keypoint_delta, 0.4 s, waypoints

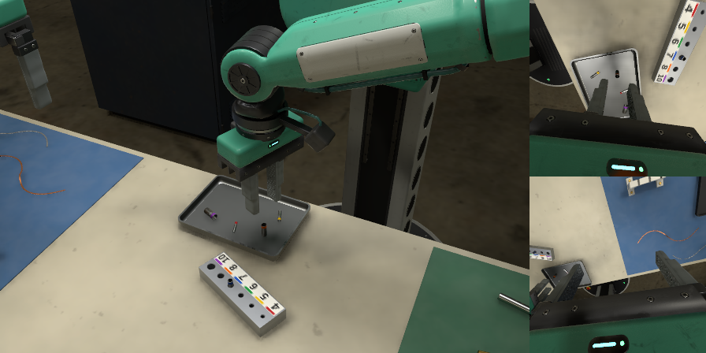R -334 326 590, 0 100 0, -86 0 52, 110. L -17 497 558, -1 100 0, -76 -1 -65, 30. Camera 1437, -2 63 77, 100 3 0

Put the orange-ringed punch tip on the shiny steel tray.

R500500500500500500500500500 L500461500501501501501500501
